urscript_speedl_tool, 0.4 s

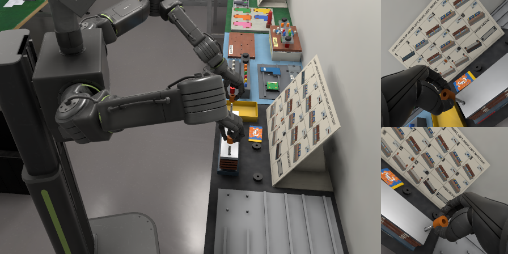R 117 751 869, 0 100 0, 99 0 -11, 15, tips 13 24 104, 20 52 105, 5 52 105, -8 35 47, -18 35 43. L 143 751 1096, 0 100 0, -99 0 11, 15, tips 13 -25 104, 19 -52 105, 6 -53 105, -9 -35 47, -18 -35 43. Base. Camera 899, -1 63 78, 100 1 0

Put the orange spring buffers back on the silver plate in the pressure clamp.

speedl(in_tool([0.000, 0.000, 0.024, 0.00, 0.03, 0.00]), a=5) # right
rq_move(254) # right
set_thumb([0.003, 0.001, 0.000]) # right
set_index([0.000, 0.000, 0.000]) # right
set_middle([0.000, 0.000, 0.000]) # right
set_ring([0.001, 0.003, -0.002]) # right
set_little([0.000, 0.000, 0.000]) # right
speedl(in_tool([0.001, 0.000, 0.024, 0.01, -0.01, 0.00]), a=5) # left
rq_move(253) # left
set_thumb([0.000, 0.000, 0.000]) # left
set_index([0.000, 0.000, 0.000]) # left
set_middle([0.000, 0.000, 0.000]) # left
set_ring([0.000, 0.000, 0.000]) # left
set_little([0.000, 0.000, 0.000]) # left
set_base([0.000, 0.000, 0.000])
